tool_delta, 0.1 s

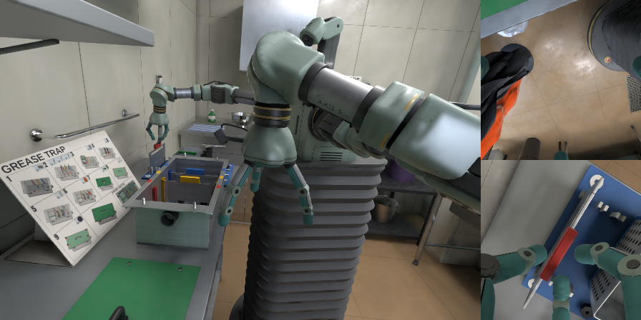R -404 324 1220, -14 97 19, 99 16 -6, 32, tips 0 -24 146, 21 12 146, -20 12 147. L 54 216 389, 0 100 0, -12 0 99, 142, tips 0 82 147, 71 -41 147, -71 -41 147. Base. Camera 492, 2 32 95, 100 -7 0

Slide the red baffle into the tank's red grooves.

R499501502500500501501t500499500i500500500m501500500 B500500500
